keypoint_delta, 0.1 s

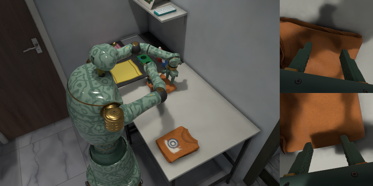R 22 1128 1199, 12 98 17, 44 10 -89, 54. L 139 1128 1261, -15 99 5, 44 11 -89, 54. Base. Camera 1990, -6 70 71, 100 8 0

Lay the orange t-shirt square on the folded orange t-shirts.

R508502485499499501500499501 L508502488500499500499499499 B500500500
